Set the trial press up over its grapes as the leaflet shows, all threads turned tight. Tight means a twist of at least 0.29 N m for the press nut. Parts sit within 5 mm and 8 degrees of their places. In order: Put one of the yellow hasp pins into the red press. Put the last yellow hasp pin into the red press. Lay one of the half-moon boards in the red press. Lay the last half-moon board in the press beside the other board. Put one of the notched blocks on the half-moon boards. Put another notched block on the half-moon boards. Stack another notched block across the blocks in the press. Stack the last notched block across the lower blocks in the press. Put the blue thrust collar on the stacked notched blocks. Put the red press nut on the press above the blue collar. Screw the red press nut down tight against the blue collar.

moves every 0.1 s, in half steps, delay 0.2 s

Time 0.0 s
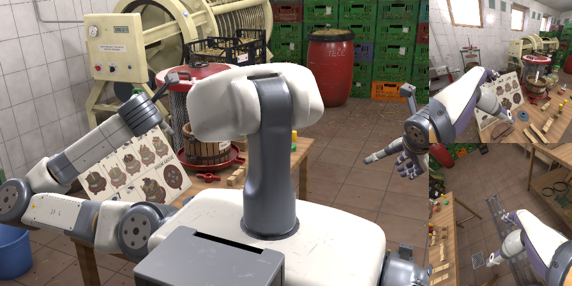C522 R597614479448567554585534541096t515488623i521606624m504606625r487607622l472604602e639619384 L456584500528567568566538436096t515512623i521394624m504394625r487393622l472396602e391608441

hold
R500496500 L500494500
R500482500e500482500 L500482500e500482500
R500464500e500464500 L500466500e500466500
R500448500e499452502 L500450500e500452500
R501444498e499448504 L499444498e501448504
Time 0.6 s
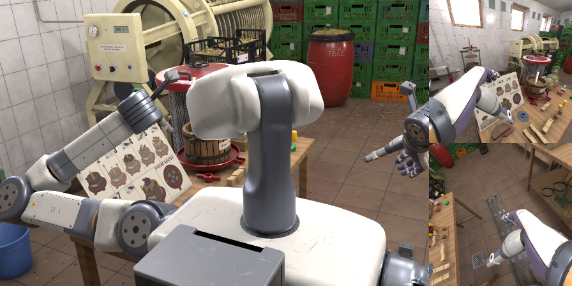C522 R597612480448567554585534541096t515488623i521606624m504606625r487607622l472604602e638618384 L456582500528567568566538436096t515512623i521394624m504394625r487393622l472396602e391606441

R500450500e499452502 L500450500e501452502
R500456500e500454500 L502456501e500456500
R499456502e500454500 L502456501e500454500
R500458500e500456500 L500458500e501456498
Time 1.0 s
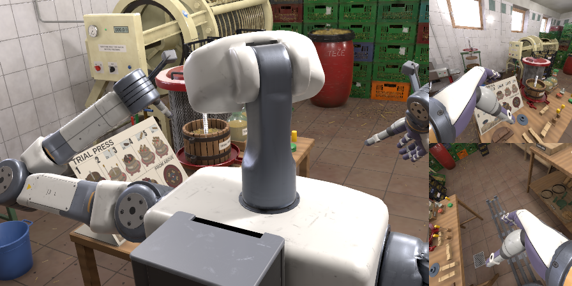C522 R597601479448567554585534541096t515488623i521606624m504606625r487607622l472604602e638607385 L456571500528568568567538436096t515512623i521394624m504394625r487393622l472396602e391596442

R500470500e501464496 L500468500e497466495
R500486500 Le497482495
L500496500
hold
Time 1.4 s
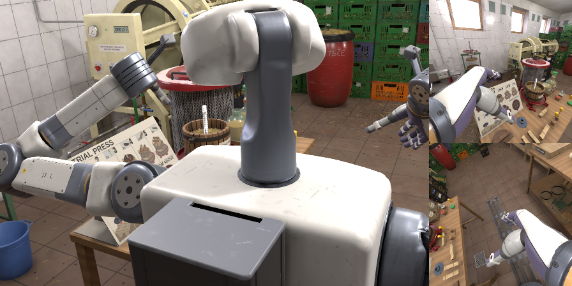C522 R597594479448567554585534541096t515488623i521606624m504606625r487607622l472604602e639599384 L456564500528567568566538435096t515512623i521394624m504394625r487393622l472396602e391588442

hold
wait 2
B501500501
B502500503
R500500500 B505500507
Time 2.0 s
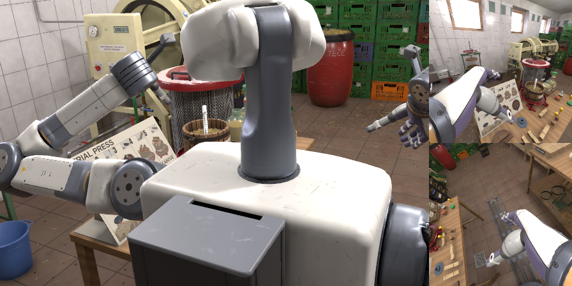C522 R597594480448567554585534541096t515488623i521606624m504606625r487607622l472604602e639598384 L456564500528567568566538436096t515512623i521394624m504394625r487393622l472396602e391587441

B509500511
B512500516
B515500519
B518499523
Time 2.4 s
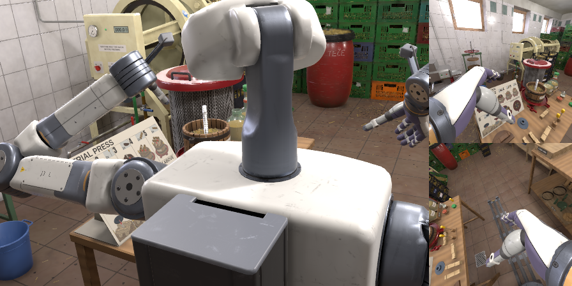C522 R595594482447566553584533542096t515488623i521606624m504606625r487607622l472604602e639598388 L455564500527567569568538437096t515512623i521394624m504394625r487393622l472396602e390587441

B522499527
B524499530
B528498534
B532496537
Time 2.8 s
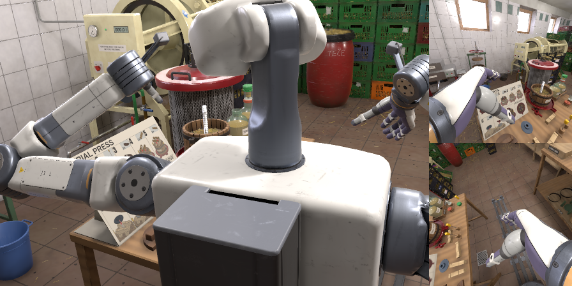C522 R591594494444567549581534548096t515488623i521606624m504606625r487607622l472604602e641598403 L449564503522567570572538441096t515512623i521394624m504394625r487393622l472396602e389587439

B535495540
B539494544
B542492547
B546490549
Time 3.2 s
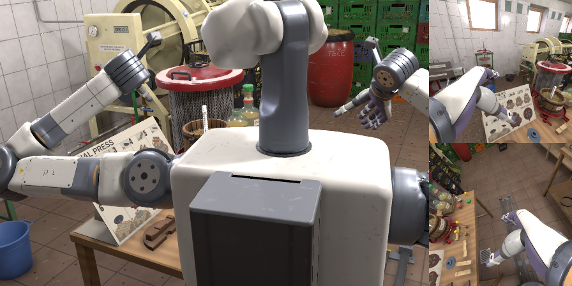C522 R583594513439567543576534556096t515488623i521606624m504606625r487607622l472604602e642598427 L442564507515567572577538449096t515512623i521394624m504394625r487393622l472396602e388587437

B549487552
B553484555
B555481557
B558478560
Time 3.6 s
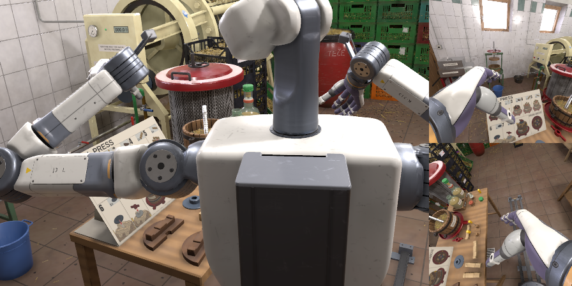C522 R573594538434567534567533566096t515488623i521606624m504606625r487607622l472604602e644598461 L433564511505567574584538461096t515512623i521394624m504394625r487393622l472396602e391587435

B559474561
B561470563
B562466565
B562462566
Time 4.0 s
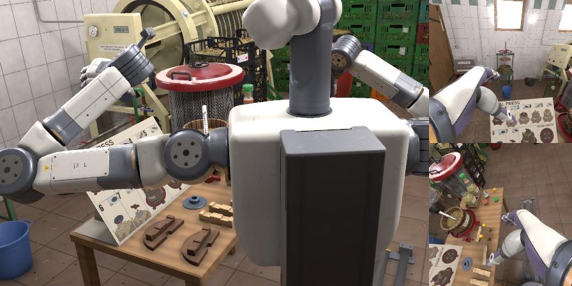C522 R560594566429567522555534576096t515488623i521606624m504606625r487607622l472604602e643598502 L427564516492567573589538475096t515512623i521394624m504394625r487393622l472396602e398587434

B563458567
B562454567
B561450569
B559447569
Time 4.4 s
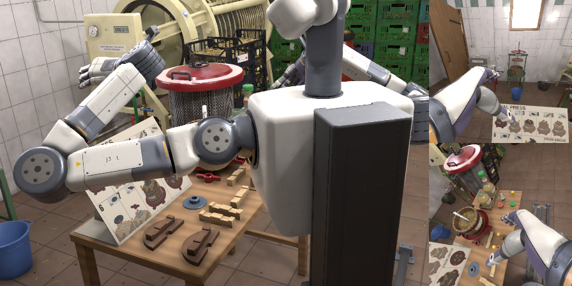C522 R547594593426567508540534585096t515488623i521606624m504606625r487607622l472604602e640598546 L426564520478567571592538492096t515512623i521394624m504394625r487393622l472396602e412587433

B555444568
B552441568
B550439569
B547437568
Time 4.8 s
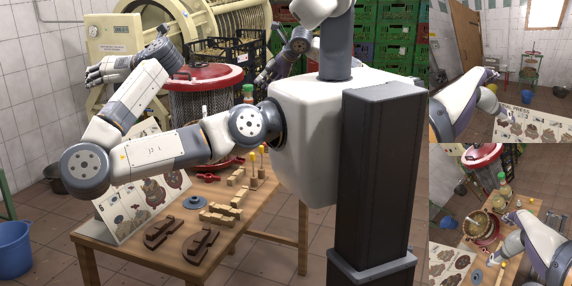C522 R533594618426567493522534592096t515488623i521606624m504606625r487607622l472604602e634598590 L429564522465567565592538511096t515512623i521394624m504394625r487393622l472396602e433587434

B543435568
B538435567
B533437564
B530437564
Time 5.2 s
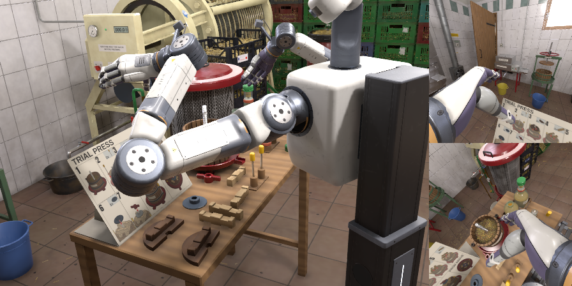C522 R521594636429567479504534594096t515488623i521606624m504606625r487607622l472604602e625598628 L438564521453567557588538529096t515512623i521394624m504394625r487393622l472396602e459587436

B526438562
B521440560
B517443558
B515446555
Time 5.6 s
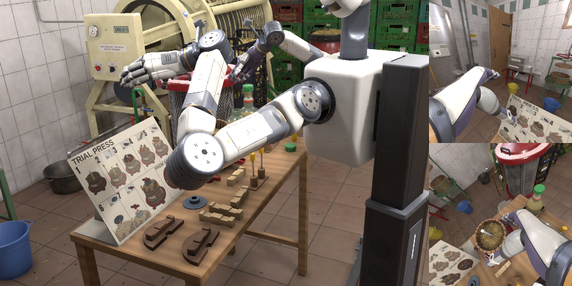C522 R513594646433567468488534593096t515488623i521606624m504606625r487607622l472604602e615598659 L449564519444567548582538543096t515512623i521394624m504394625r487393622l472396602e487587439

B512448554
B508451550
B506455548
B504458545
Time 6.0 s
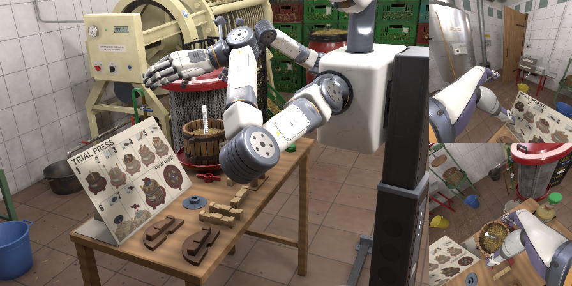C522 R505594652439567457473534590096t515488623i521606624m504606625r487607622l472604602e605598680 L464564516437567538574538556096t515512623i521394624m504394625r487393622l472396602e514587443

B502462542
B501466539
B501470535
B500473532
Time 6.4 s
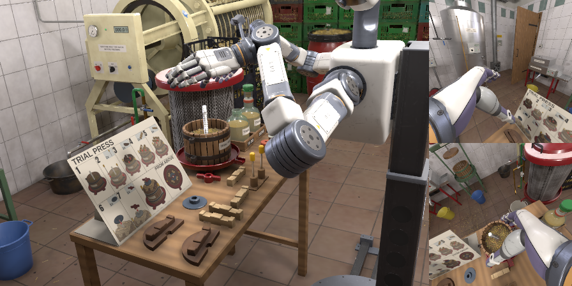C522 R501594652446567448460534585096t515488623i521606624m504606625r487607622l472604602e596598694 L480564512432567528565538566096t515512623i521394624m504394625r487393622l472396602e538587446

B499477528
B498480524
B498483520
B499486517
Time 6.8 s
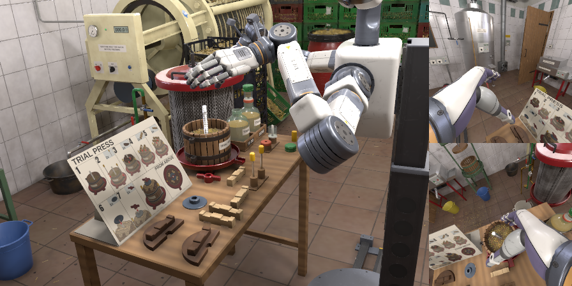C522 R498594651451567444453534581096t515488623i521606624m504606625r487607622l472604602e589598701 L489564509430567522559538571096t515512623i521394624m504394625r487393622l472396602e554587449

B499490513
B499493509
B499497505
hold
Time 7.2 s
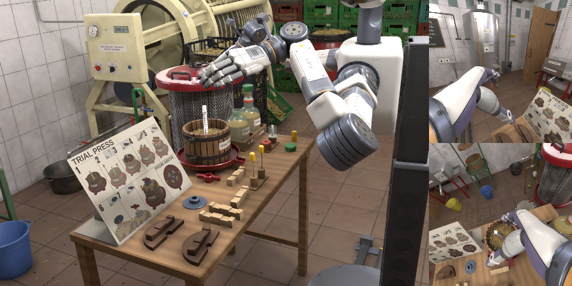C522 R497594649454567441448534578096t515488623i521606624m504606625r487607622l472604602e585598704 L497564507428567518554538575096t515512623i521394624m504394625r487393622l472396602e564587450

hold
hold
hold
hold
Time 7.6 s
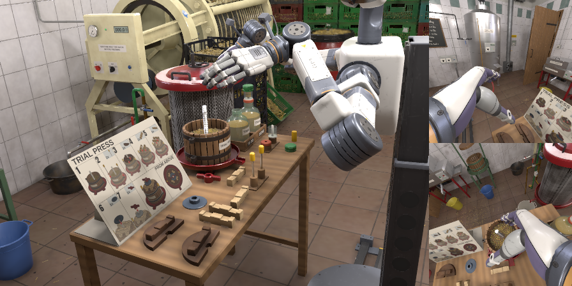C522 R497594648455567441447534578096t515488623i521606624m504606625r487607622l472604602e585598704 L498564506428567517554538575096t515512623i521394624m504394625r487393622l472396602e565587450

hold
hold
hold
hold
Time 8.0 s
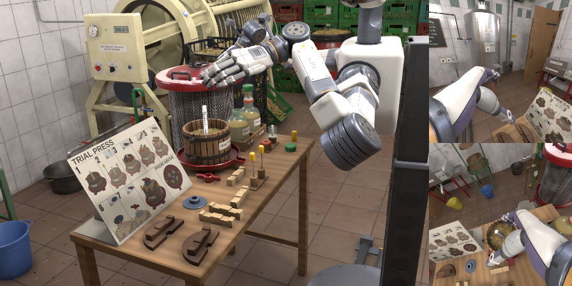C522 R497594649455567441447534578096t515488623i521606624m504606625r487607622l472604602e585598704 L498564507428567517554538575096t515512623i521394624m504394625r487393622l472396602e565587451

hold
Lr500501500
Li501500500m501500500r500518501l500505503
Li502500500r501547490l503533506
Li502500500m502500500r502563461l507560489
Lr502544450l507557460
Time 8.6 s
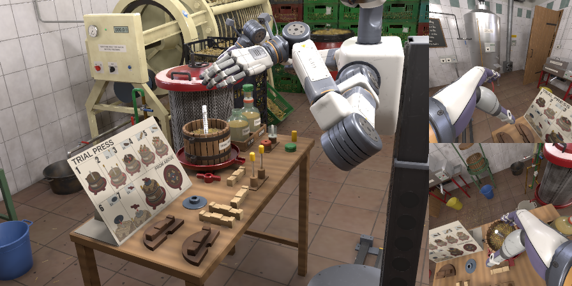C522 R497594648455567441447534578096t515488623i521606624m504606625r487607622l472604602e585598704 L498564507428567517554538575096t515512623i521394624m504394625r487398622l472397603e565587451

Lr501518457l502530454
Ll501506472
Lr501501494l501500492
Lr501500498l501500498
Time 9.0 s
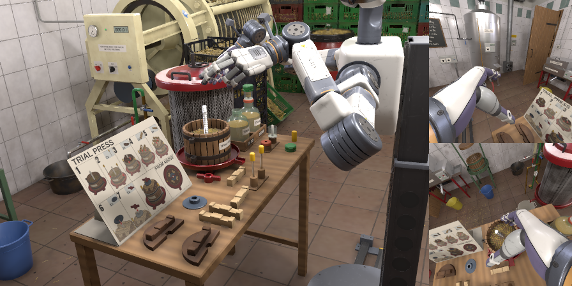C522 R497594648455567441447534578096t515488623i521606624m504606625r487607622l472604602e585598704 L498564507428567517554538575096t515512623i523394624m506394625r489459574l478462571e565587451

Rr500499500 Ll501500498
Ri501500500m501500500r500482501l500495503
Ri502500500r501452490l503467506 Ll500500498
Ri502500500m502500500r502438461l507440489
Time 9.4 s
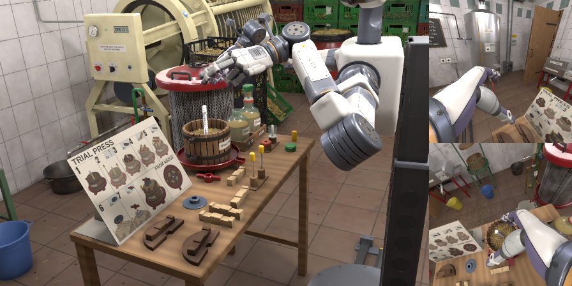C522 R497594648455567441447534578096t515488623i521606624m504606625r487606622l472604602e585598704 L498564507428567517554538575096t515512623i523394624m506394625r490460567l479462562e565587450

Rr502456449l507443460
Rr501482461l502470455 Ll500499499
Rr501498480l500495471
Rl501501489
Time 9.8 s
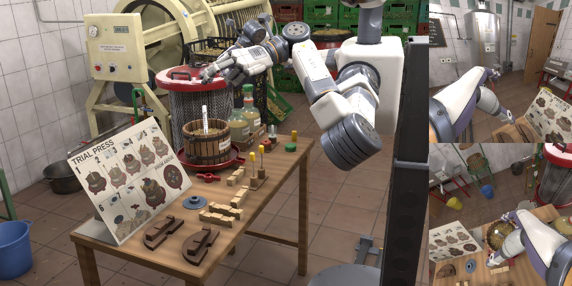C522 R497594648455567441447534578096t515488623i523606624m506606625r489541579l478539580e585598704 L498564507428567517554538575096t515512623i523394624m506394625r490460567l479462560e565587451

Rr500500495l501500495
Rr500500498l501500498 L500502500
Rl500500499 L498506501497504495500
L495516505493508490500
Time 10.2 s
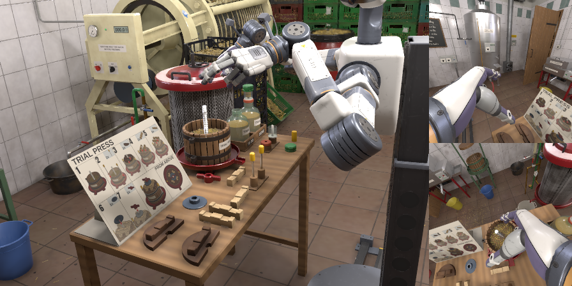C522 R497594648455567441447534578096t515488623i523606624m506606625r490540566l479539560e585598704 L498564507428567517554538575096t515512623i523394624m506394625r490460566l479461560e565587451

L490524506488512484500
L490532507485518479500e498514501
L488540511480524474500e496516501
L487546515479532471500e495518505
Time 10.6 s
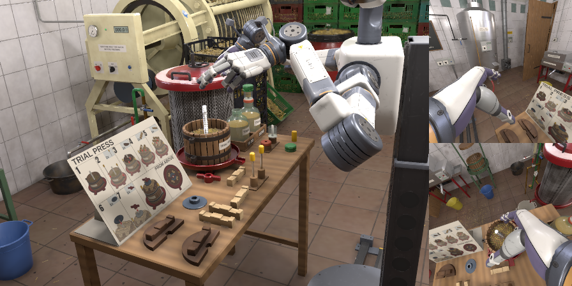C522 R497594648455567441447534578096t515488623i523606624m506606625r490540566l478539560e585598704 L497568507435574517561537570096t515512623i523394624m506394625r490460566l479461560e566587450

L486552519476538468500e495518503
L488556521476544468500e497518503
L490560526475550470500e497522503
L491560533477556471500e490528506
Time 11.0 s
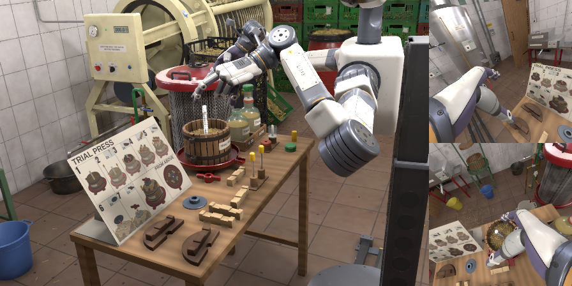C522 R497594648455567441447534578096t515488623i523606624m506606625r490540566l478539560e585598704 L495578511456588517582531547096t515512623i523394624m506394625r490460566l479461560e565591451

L492558537479564473500e485526510
L494558542480570476500e485524510
L495556546482574482500e482524513
L496550551487576488500e479526515
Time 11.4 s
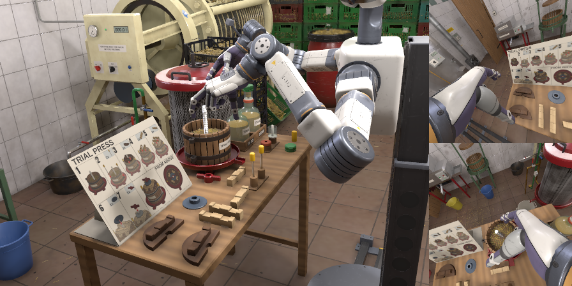C522 R497594648455567441447534578096t515488623i523606624m506606625r490540566l478539560e585598704 L494589516479597515597519511096t515512623i523394624m506394625r490460566l479461560e563595452

L495544553491576493500e477524516
L497540555494578498500e474522518
L494534557497576503500e472520517
L494528559502572509500e472520519
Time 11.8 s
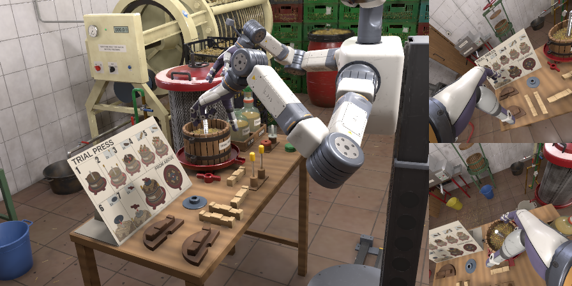C522 R497594648455567441447534578096t515488623i523606624m506606625r490540566l478539560e585598704 L494600528497599511588508453096t515512623i523394624m506394625r490460566l479461560e559599455

L492522558505568512500e472518519
L492518556508562515500e471514521
L489514553510556517500e474510518
L490512551511550520500e474506520
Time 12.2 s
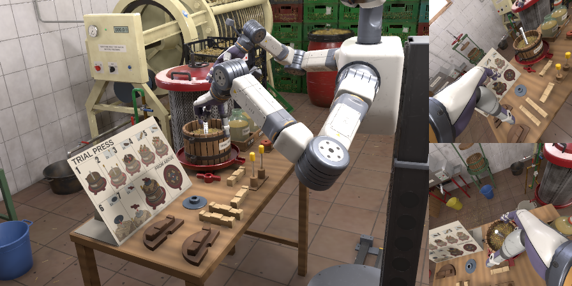C522 R497594648455567441447534578096t515488623i523606624m506606625r490540566l478539560e585598704 L493606539497599513554513417096t515512623i523394624m506394625r490460566l479461560e553602459

L489508547511544520500e477502516
L490506541510538517500e480498513
L490504535510532515500e482496512
L492502529509526513500e485498510
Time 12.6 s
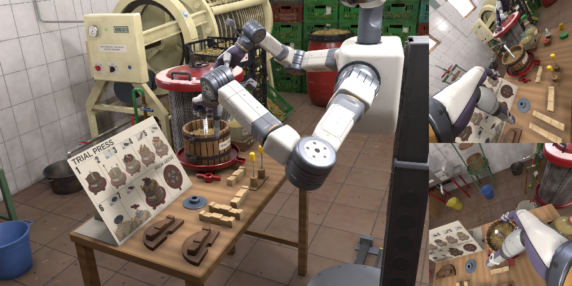C522 R497594648455567441447534578096t515488623i523606624m506606625r490540566l478539560e585598704 L490608550491597522520524405096t515512623i523394624m506394625r490460566l479461560e547604463

L493500523507520512500e487498509
L495500517506514510500e493498504
L497500512e495498503
L498500506501502502500
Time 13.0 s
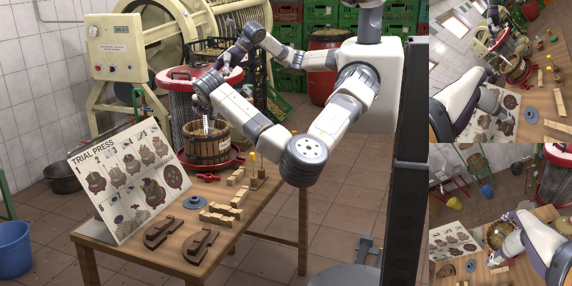C522 R497594648455567441447534578096t515488623i523606624m506606625r490540566l478539560e585598704 L489608556486595529501530404096t515512623i523394624m506394625r490460566l479461560e544603465

hold
hold
R510512486506494500500t500502501i501497501m500498500 L499526498t500498501i500503501m500502500
R523524471515486500500t500512501i501485501m500488500 L499552498t500488501i500515501m500512500
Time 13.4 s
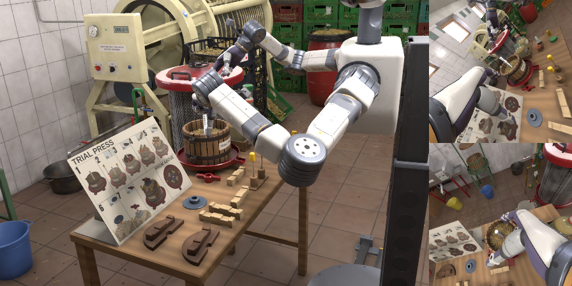C522 R497594648455567441447534578096t515488623i523606624m506606625r490540566l478539560e585598704 L488608557485594531499531405096t515512623i523394624m506394625r490460566l479461560e543603466

R535534458521480500500t500511501 L501578498t500489501
R539536451527474499500t500513501i500489500m500488500 L501586498t500487501i501511500m500512500
R543542446534468499500t500512500i500490500m500488500 L500580500t500488500i501510500m500512500
R544544442537462500500t500512500i500488500m500488500 L500562500t500488500i500512500m500512500
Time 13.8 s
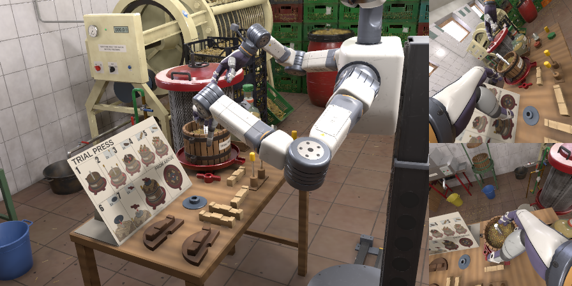C522 R502599643461573444439525575080t515499624i524591626m506595625r490540566l478539560e585599704 L488619557485594531499531405080t515501624i523409626m506405625r490460566l479461560e546605464

R544544442539460501500t500511500i500489500m500488500 L500536500t500489500i500511500m500512500
R541544443542460499500t500511500i500489500m500488500 L500518500t500489500i500511500m500512500
R541542445542460499500t500510500i500495500m500490500 L500504500502500501500t500490500i500505500m500507500
R541544443542458499500t500503500i500495500m500495500 L500502500t500497500i500505500m500505500
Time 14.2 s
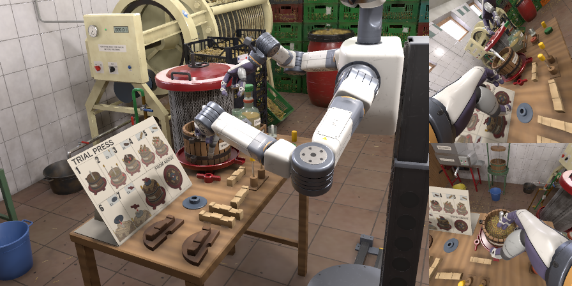C522 R511608631474586457421507561052t515512625i524579626m506581625r490540566l478539560e584599703 L488630557485594531499531405052t515488625i524421626m506419625r490460566l479461560e549608463

R546546440542458499500t500503500m500497500 Lt500497500m500503500
R549546437542460499500 Li500503499
R550546435540462499500t500509499i499495499m500495499r500500498l501500498 Lt500489498i499506499m500506499r500500498l500500498
R550548435537464500500t500502500i499500500m500499500r500501500l500500499 Lt500497499i500501499m500502499r500500499l501500500
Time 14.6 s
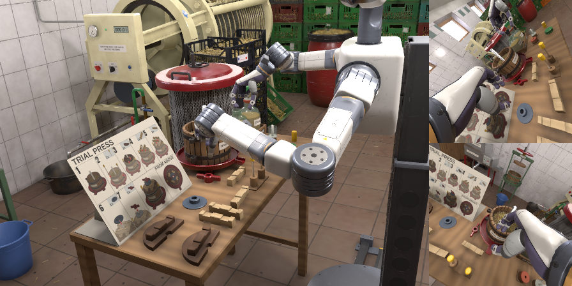C522 R519617622482595475408493539040t515518625i524573626m506573625r490540566l478539560e579597699 L488631557485594531499532405040t515482625i524427626m506426625r490460566l479461560e549608463

R544548440529472500500i500501500m500501500r500500501 Lt500501500i500498500m500499500
R539548449521478500500r500500501e463486456 Lt500504501m500498501l500500501
R528548466511488499500e477490473 Li500498501
R517546484504496499500 L500500500
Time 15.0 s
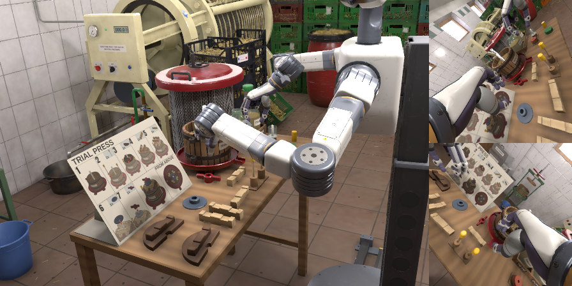C522 R529627610486599497402486513033t515523624i523571625m506571625r490540566l478539559e570596691 L488631557485594531499532405032t515476624i524430625m506429625r490460565l479461559e549608463

R507534496 Lr500500501
R501518498
hold
hold
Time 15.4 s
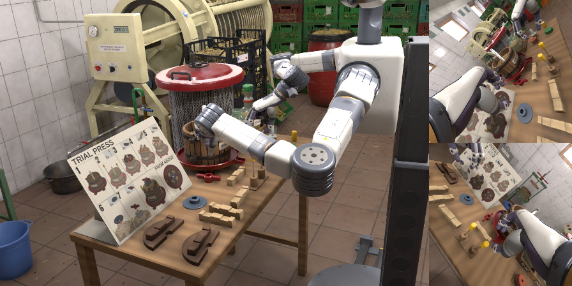C522 R533636606486599501401486508036t515522625i524572625m506573625r490540566l478539559e566596687 L488631557485594531499532405036t515479625i524428626m506428626r490460566l479461560e549608463

hold
hold
R501526502
R502552501
R502566501
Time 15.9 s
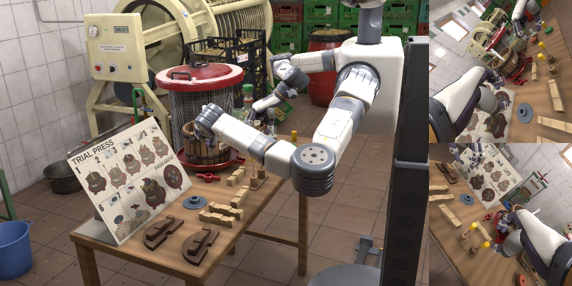C522 R533636605486599501401486508036t515522625i524572625m506573625r490540566l478539559e566596686 L488631557485594531499532405036t515479625i524428626m506428626r490460566l479461560e549608463

R502558501
R502552501
R500542500
R500526500
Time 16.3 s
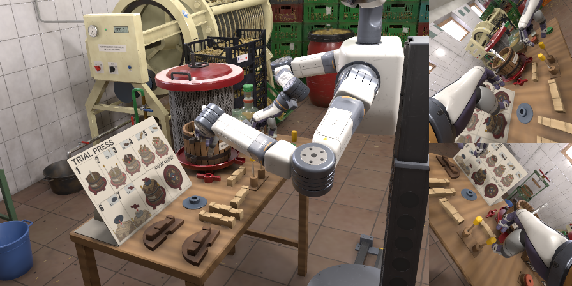C522 R533647606486599501401486508036t515522625i524572625m506573625r490540566l478539559e568602687 L488631557485594531499532405036t515479625i524428626m506428626r490460566l479461560e549608463

hold
hold
Rt500506500i500495500m500495500
hold
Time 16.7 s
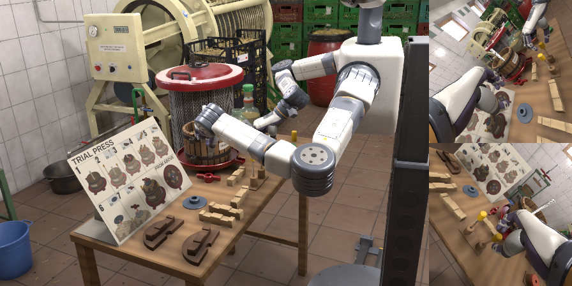C522 R534653606486599501401486508036t515522625i524572625m506573625r490540566l478539559e569605687 L488631557485594531499532405036t515479625i524428626m506428626r490460566l479461560e549608463

Rt500506500i500495500m500495500
Rt500505500i500494500m500495500
Rt500505500i500495500m500495500
Rt500505500i500494500m500495500
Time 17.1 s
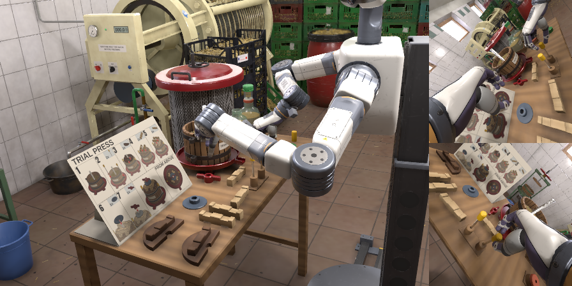C522 R534653606486599501401486508026t515527625i524567626m506568625r490540566l478539559e569605687 L488631557485594531499532405036t515479625i524428626m506428626r490460566l479461560e549608463

Rt500505500i500494500m500495500
Rt500505500i500494500m500495500
Rt500500499i500499500m500495500
Rt500505498i499497499m500499499
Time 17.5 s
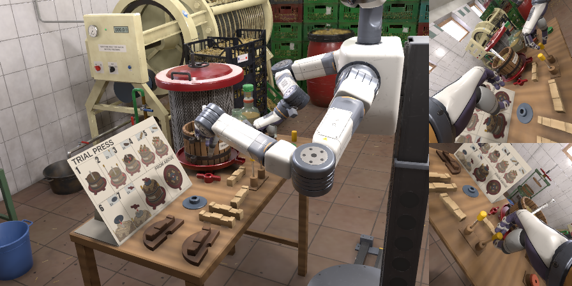C522 R534653606486599501401486508014t515532625i524561626m506562625r490540566l478539559e569605687 L488631557485594531499532405036t515479625i524428626m506428626r490460566l479461560e549608463

Rt501510497i499496498m500498498r500500498l501501499
Rt501513497i499495498m500497498r500500497l501501497
Rt501510498i499496499r500500497
Rr500500497l501500498
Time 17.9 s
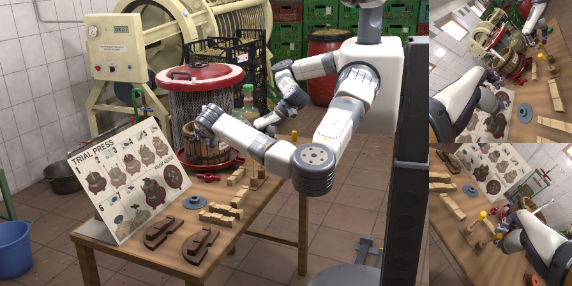C522 R534653606486599501401486508012t515533624i524559626m506561625r490540566l478539559e569605687 L488631557485594531499532405036t515479625i524428626m506428626r490460566l479461560e549608463

Ri499495498r500500497l500500498
Rt501509497l500500498
Rr500500497l500500498
Rl500501498
R500484500m500495498r500501497l500501498 L510502509498502499500
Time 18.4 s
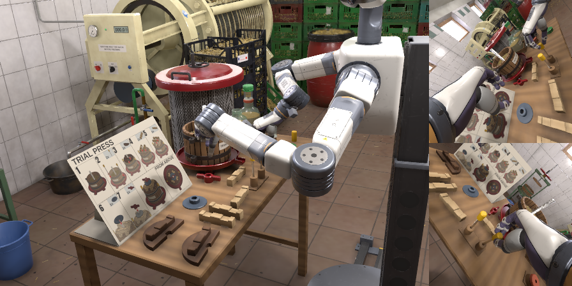C522 R534653606486599501401486508011t515534625i524560625m506561625r490540561l479540555e569605687 L488631557485594531499532405036t515479625i524428626m506428626r490460566l479461560e549608463

R500458500t501510497i499494499l500501498 L526506524
R500436500r500501498l500501498e493472504 L548512545495502496500
R499426502i499494498 L564516560491504493500
R491432516500498500500r500501499 L572518570488506490500
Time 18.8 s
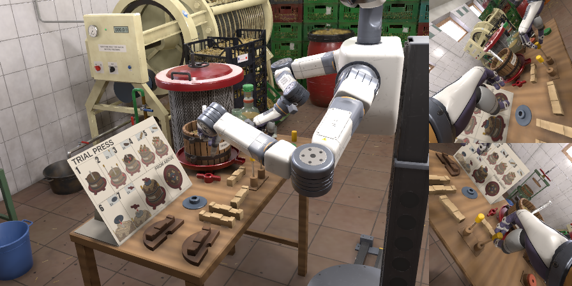C522 R534650606486599501401486508011t515534624i524560625m506561625r490541558l478541552e568603687 L490631559486594531498531405036t515479625i524428626m506428626r490460566l479461560e549609463

R476440539500494500500t501512497m500494498 L575520573487508488500
R465448565500492500500r499501499 L576520576487508488500
R459448584500488500500r499501499 L576518576486508490500
R461448595500486500500 L573516571488508490500
